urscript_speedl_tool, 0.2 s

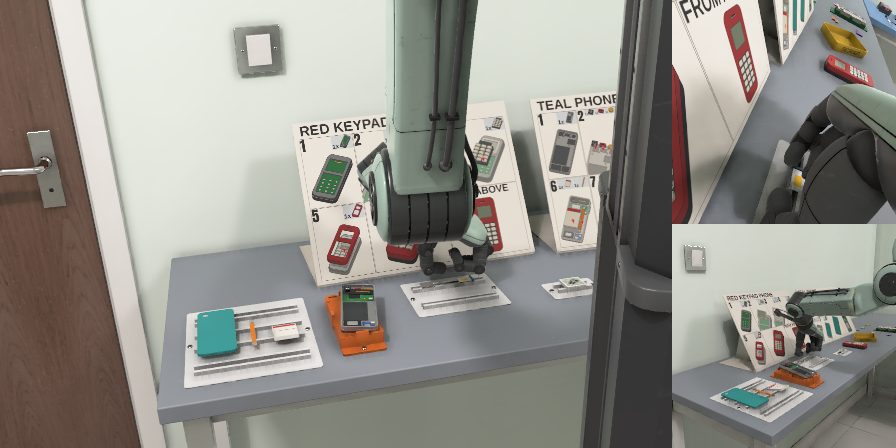R 175 533 1082, 0 98 19, 99 -2 11, 14, tips 23 33 129, 23 80 130, 8 52 89, -13 48 80. Base. Camera 1350, -2 37 93, 100 6 0

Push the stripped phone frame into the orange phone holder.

speedl(in_tool([-0.001, 0.011, 0.034, 0.06, 0.00, 0.01]), a=5)
rq_move(223)
set_thumb([0.000, 0.000, 0.000])
set_index([0.000, 0.000, 0.000])
set_middle([0.000, 0.000, 0.000])
set_ring([0.000, 0.000, 0.000])
set_base([0.000, 0.000, 0.00])
